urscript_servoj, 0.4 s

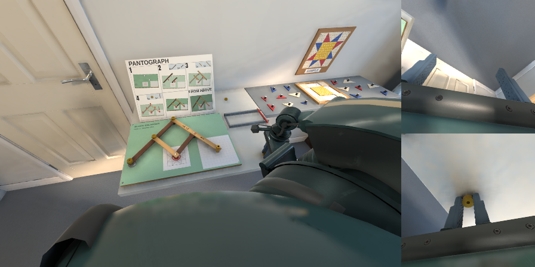R joints 97 114 -128 123 -111 65 -37, 206 -468 13, 0 0 -100, 78 -63 0, 19. L joints 125 69 -105 100 -75 106 -149, 415 379 329, 0 0 -100, 0 100 0, 110. Torso joints 443. Base. Head -35 49. Camera 94 -44 528, 54 -37 -75, -57 -82 0
servoj([1.6871, 1.9904, -2.2338, 2.1469, -1.9359, 1.1380, -0.6386]) # right
rq_move(211) # right
servoj([2.1895, 1.2001, -1.8294, 1.7366, -1.3016, 1.8480, -2.5952]) # left
rq_move(0) # left
set_torso([0.443])
set_base([0.000, 0.000, 0.0000])
set_head([-0.6044, 0.8510])

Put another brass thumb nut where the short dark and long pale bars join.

servoj([1.6734, 2.0302, -2.1365, 2.1905, -1.8955, 1.2159, -0.6597]) # right
rq_move(255) # right
servoj([2.1900, 1.2019, -1.8293, 1.7376, -1.3019, 1.8483, -2.5958]) # left
